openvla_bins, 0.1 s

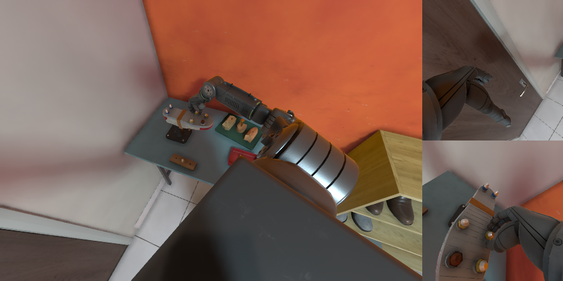R -73 -142 799, 1 58 81, -83 -45 34, 23, tips 12 21 105, 20 57 105, 6 57 105, -8 34 55, -18 33 50. L -521 144 -141, 0 59 81, 76 53 -38, 81, tips 13 10 103, 18 -89 104, 3 -89 105, -11 -90 102, -24 -88 86. Base. Head -50 54. Camera 1523, 0 -58 -81

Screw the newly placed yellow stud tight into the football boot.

128 128 128 142 127 129 73 128 128 128 128 128 128 128 128 128 128 128 128 128 128 128 128 128 128 128 128 128 255 128 128 128 128 128 128 128 128 128 128 128 128 128 128 128 128 128 128 128 128
